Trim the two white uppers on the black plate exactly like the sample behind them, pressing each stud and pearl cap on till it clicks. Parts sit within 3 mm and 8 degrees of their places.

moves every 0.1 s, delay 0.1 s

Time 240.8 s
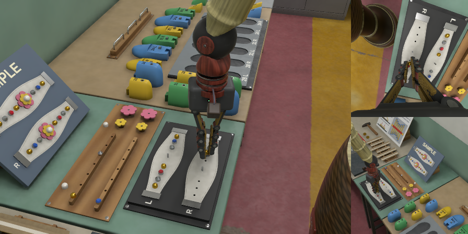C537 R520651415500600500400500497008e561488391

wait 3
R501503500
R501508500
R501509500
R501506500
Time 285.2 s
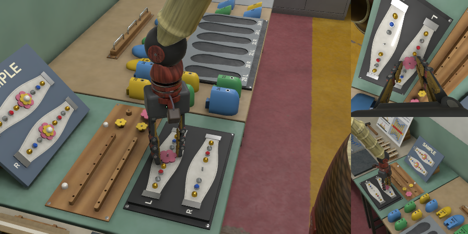C537 R497657419500600500403500477042e547498393

hold
hold
R501498499
R501496499
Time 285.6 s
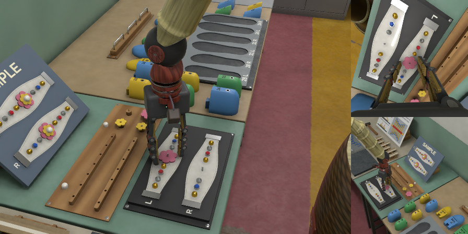C537 R497657419500600500403500477049e547498393

R501493500
R501488501
R501483501
R499482505
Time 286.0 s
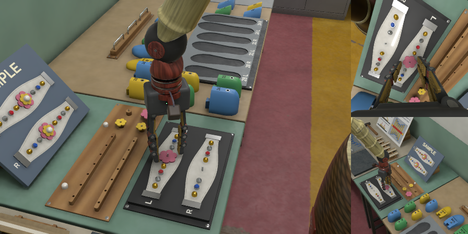C537 R497654419500600500403500477049e548497393

R497486512
R494491522
R490495531
R488498541
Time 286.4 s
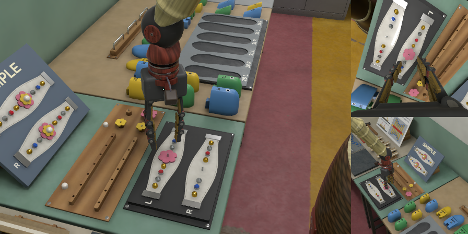C537 R495649425500600500403500477049e550494394

R486498548
R485498551
R485500549
R486502543
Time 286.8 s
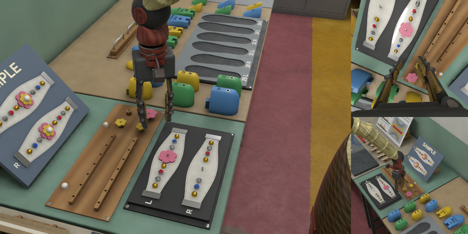C537 R489650445501600499403500477049e547500404

R489503535
R492503525
R496503515
R498501508
